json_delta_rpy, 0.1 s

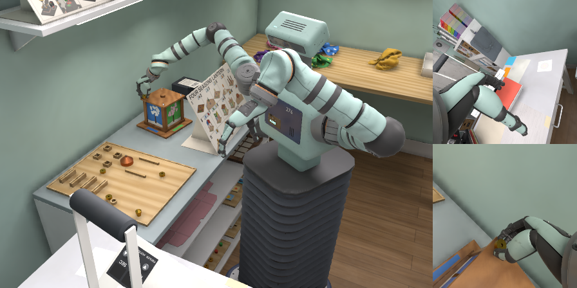R 279 -741 171, -1 1 -100, 50 -87 -1, 17, tips 13 23 104, 20 52 105, 5 54 106. L 470 259 512, 0 0 -100, -100 0 0, 81, tips 13 10 103, 18 -89 104, 3 -90 105. Base. Camera 952 886 1036, -46 -69 -55, -83 55 0

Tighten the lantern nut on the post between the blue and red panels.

{"right": {"position": {"x": 0.2, "y": -0.7, "z": 0.2}, "rotation": {"roll": -0.3, "pitch": 0.0, "yaw": -10.4}, "grip": 0.02, "thumb": {"thumb_x": 1.0, "thumb_y": 1.2, "thumb_z": -0.1}, "index": {"index_x": 0.1, "index_y": -0.9, "index_z": 0.0}, "middle": {"middle_x": -0.2, "middle_y": -1.0, "middle_z": 0.0}}, "left": {"position": {"x": 0.0, "y": 0.3, "z": -0.1}}}
